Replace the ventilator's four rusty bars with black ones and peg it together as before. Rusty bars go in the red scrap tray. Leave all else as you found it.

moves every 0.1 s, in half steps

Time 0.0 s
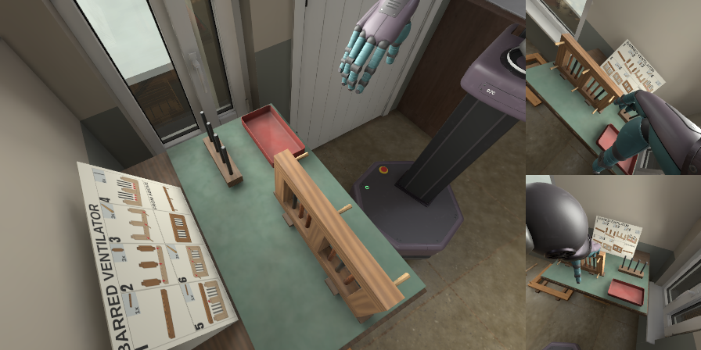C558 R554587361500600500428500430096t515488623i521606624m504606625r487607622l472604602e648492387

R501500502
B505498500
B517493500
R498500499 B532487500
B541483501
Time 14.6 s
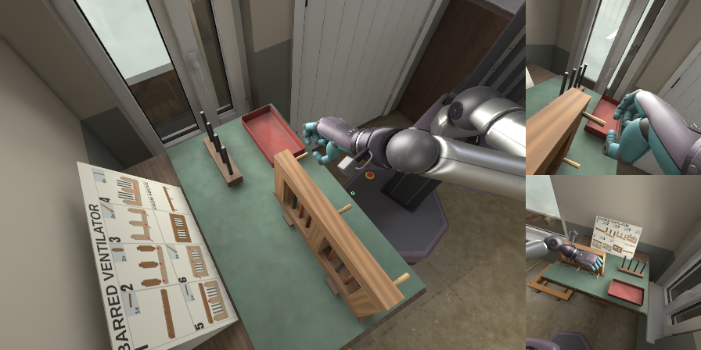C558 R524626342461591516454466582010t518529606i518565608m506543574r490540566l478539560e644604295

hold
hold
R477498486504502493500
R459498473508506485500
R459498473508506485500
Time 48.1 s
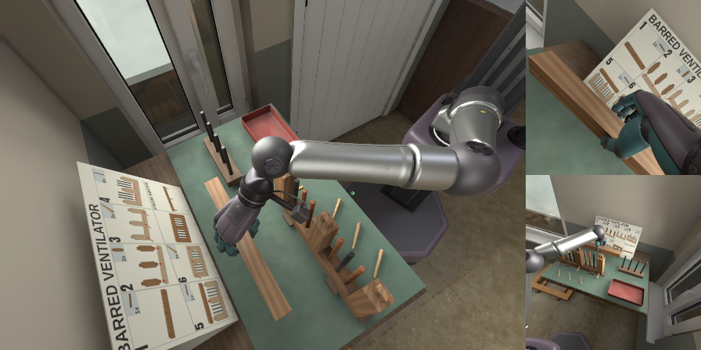C558 R482648292500600500425500433032t516523624i522571625m505569625r487565621l473565609e588603312

R486608496e488552489
R493584498e493540492
R500556500e498526492
R502536501
R502518501
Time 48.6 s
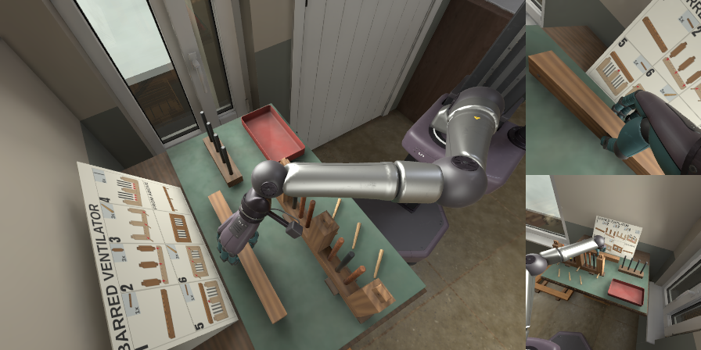C558 R480663292500600500425500433032t516523624i522571625m505569625r487565621l473565609e587610310

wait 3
R501498502t502518496i500489498m500495499r500498499
Rt501500500i500499500m500499500r500499500
Rt500498500i500502500m500502500r500502500l500502500
Rt500496500i500504500m500504500r500504500l500505500
Rt499490499i500510499m500510499r500513500l500513500
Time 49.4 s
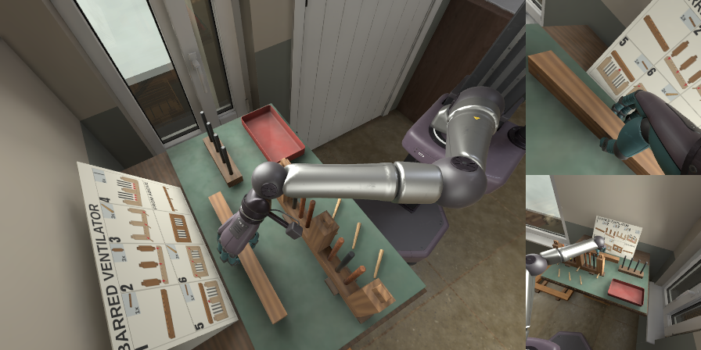C558 R480664292500600500425500433038t516520625i522574626m505571626r487567621l473567609e587611309

Rt499486499i500515499m500514499r501513501l499519500
Rt499491500i499508500m500511500r501513500l500515500
Rt499497500r500508500
R501490502
R501468502i500499500r500502500
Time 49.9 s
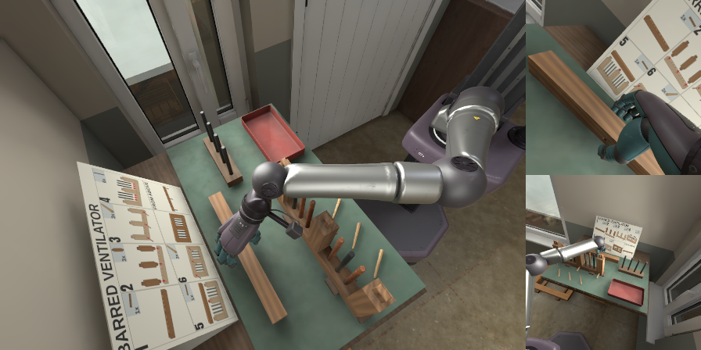C558 R480663292500600500425500433061t515509624i521585626m504584625r487584622l473586609e587611310

R501442502t500501500i500499500
R503424503e499472511
R505412503e500468513
R508398506e498464515
R511386507e497456520
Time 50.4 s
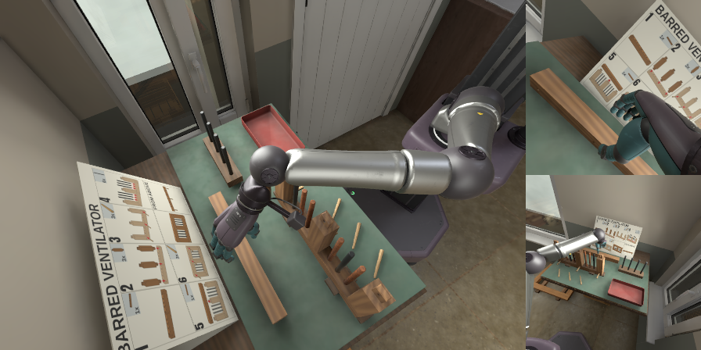C558 R481648292500600500425500433060t515510624i521584626m504584625r488584622l473586609e587605312

R511378509e497452524
R511386509e495456526
R509422508
hold
hold
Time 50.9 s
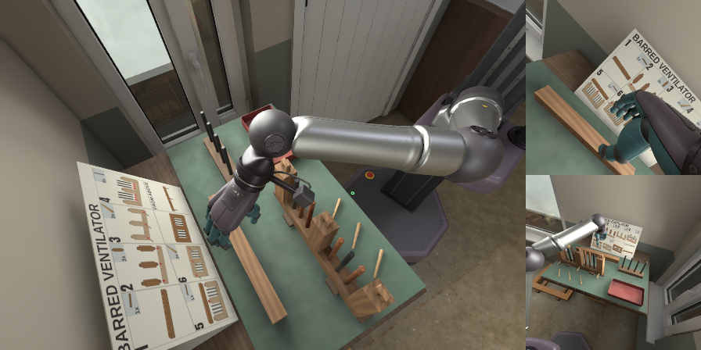C558 R482629293500600500425500433060t515510624i521584626m504584625r488584622l473586609e587597316

R501496502
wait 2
Rt500499500i500502500
Rt500493501i501508501m500505500r500490498l500497500
Rt500486501i502516501m501512501r500472486l503479498
Rt500482499i502515499m501518500r502458463l506456481
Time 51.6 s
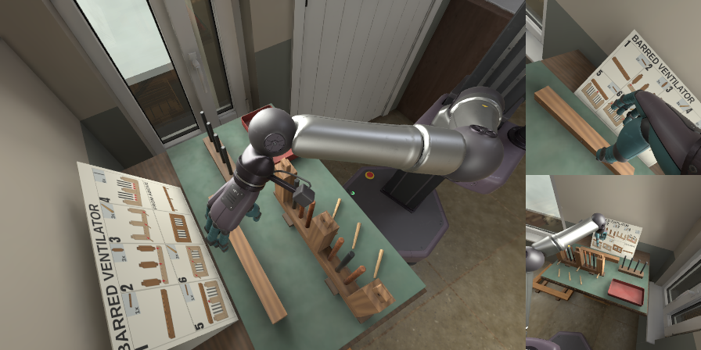C558 R482629293500600500425500433081t515499625i522597627m505593626r488564614l475572609e587597316

Rt500485498i502512498m502517500r502469454l506458461
Ri501506498m501511499r502485461l501475457
Rl502495472
Rl501502487
R502498501t500504501i500499500m500498500r500500497l501502495
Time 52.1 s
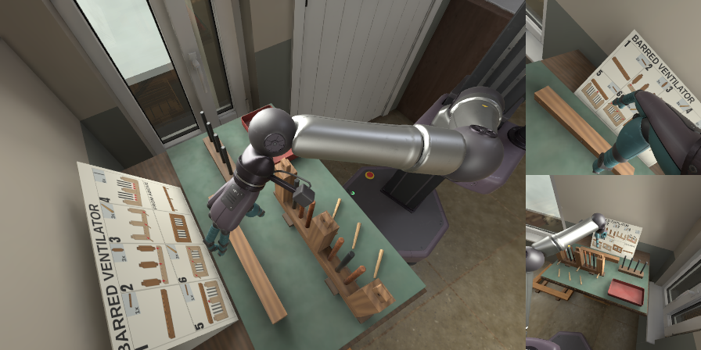C558 R482629293500600500425500433096t515488623i523604625m506607625r490540567l478539561e587597316

R523480487499502502500t500517502i500489501m500488500
R552456466495502506500t500516501i500489500
R582434447494504508500t500513500m500489500e588470458
R599428440494504508500t500509500i500493499m500488500e603468455
R608436443496504507500t500514500i500489500m500488500e614474456
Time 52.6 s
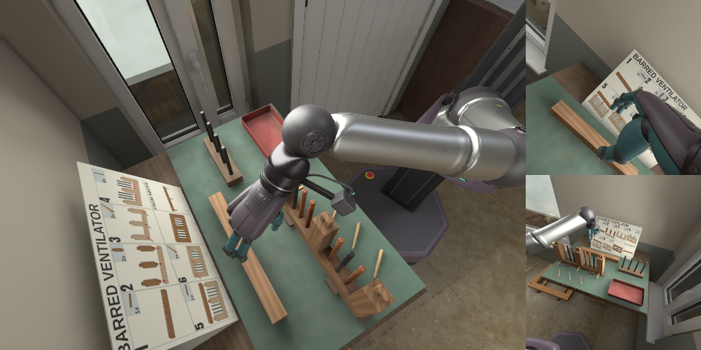C558 R495619284495600497424494435066t515508625i523589625m506589626r490540566l479539560e599592310

R616444447496504507500t500514500i500488500m500488500e622476460
R623460457t500511500i500489500m500488500e628482467
R629474464499502502500t500509500i500488500m500488500e629486472
R634488473t500509500i500488500m500488500e632492480
R637498478t500500499i500499500m500498500e633498486
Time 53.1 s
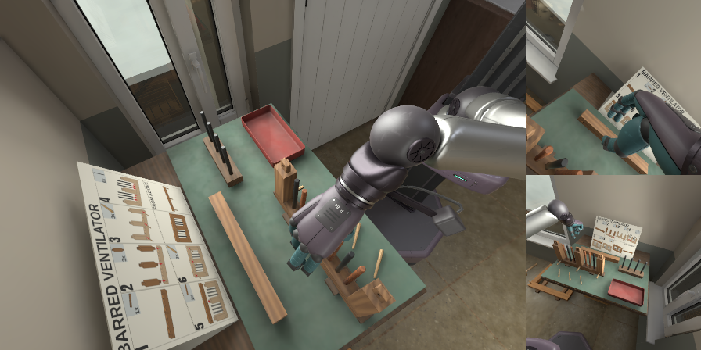C558 R521612275492600495423491437030t515525625i523570626m506570626r490540566l479539560e626588303

R632514482t501511497i500494499m500494498r500500498l500500498e628508489
R623530485t500501500i500498500m500498500r501500500l500500499e623516493
R591532490t501513497i500491498m500492498r500500499l500500499e591518496
R551520497t502521493i499487497m500488496r500500497l500500497
R520508503t500498500i501500500m501500500r500500501l500500501
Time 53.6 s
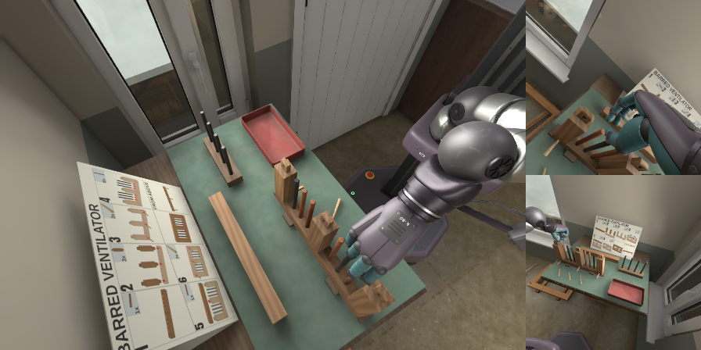C558 R541617273492600496423491437003t516542620i523559623m506560622r490540564l478539557e649590301

Rt499491503i501504502m500503502r500500502
Rr500500502l500500502
hold
R501506502
R501526502t500499500l501500500
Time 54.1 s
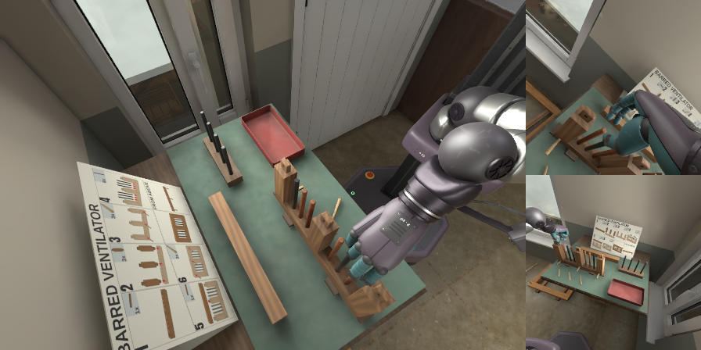C558 R542618273492600496423491437022t515528624i524566626m506566625r490540566l478539559e650590301

R502550501
R502566501e511528488
R502564501e511530486
R501544502
R501520502
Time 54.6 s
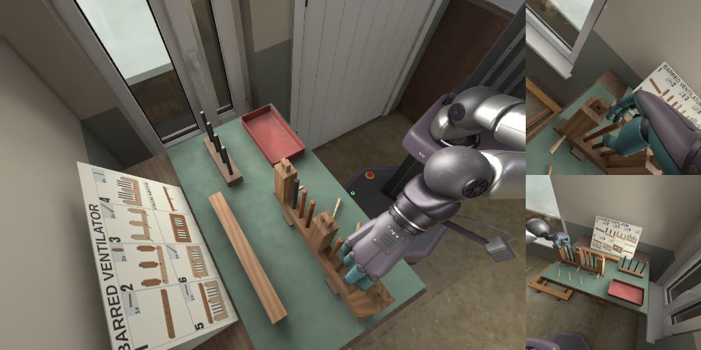C558 R542629272492600496423491437023t515528624i524566626m506566625r490540566l479539560e651595300

hold
hold
hold
Rt500503501i498498500m499497500
Rt500505500i498495499m499495498
Rt500506500m499495498
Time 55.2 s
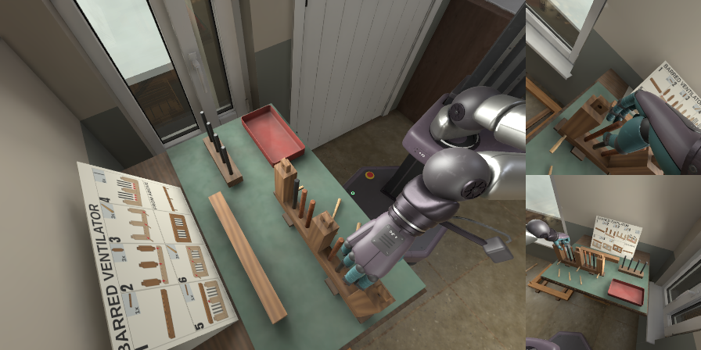C558 R542630272492600496423491437016t515531625i522563625m505562624r490540566l479539560e652595299

Rt501508499i499495499m499495498
Rt501507499i499495498m499495498
Rt501508499i499495498
Rt501508498i500495498m500495498
Rt501509497i500496499m500495497
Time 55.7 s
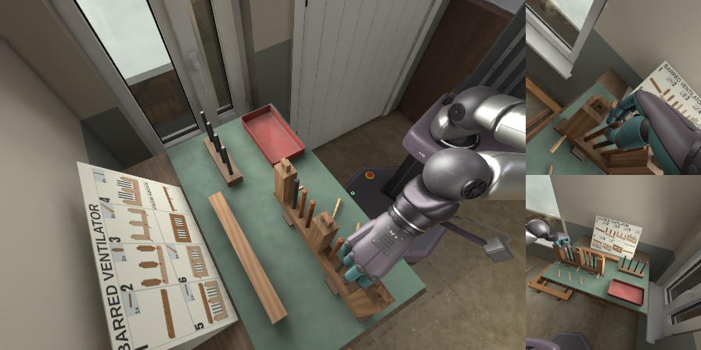C558 R542630272492600496423491437004t516539624i522556623m504558623r490540566l479539560e652595299

Rt500510497
Rt499510497
Rt498510497i499496499
hold
hold
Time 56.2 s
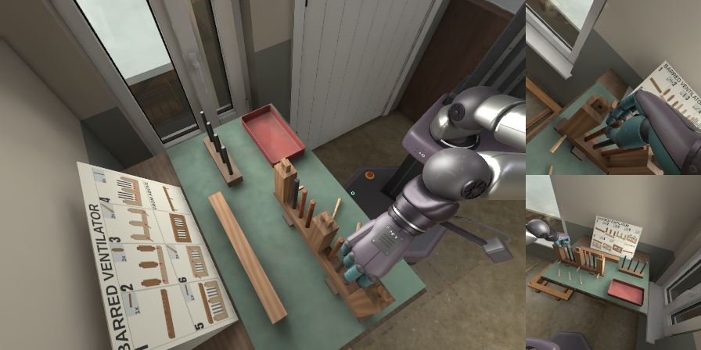C558 R542630272492600496423491437002t516540624i521555623m504559622r490540566l479539560e652595299

hold
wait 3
R499494502
R499490502
R499480502
R501470504
